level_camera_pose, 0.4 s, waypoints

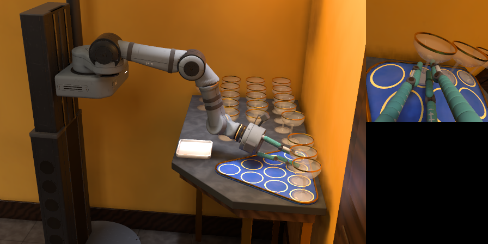R 395 763 1416, 89 28 -36, 3 -83 -55, 25. Base. Camera 801, 0 40 91, 100 -1 0
R599691604589528464503417445025 B500500500

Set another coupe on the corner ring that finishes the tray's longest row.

R594690606
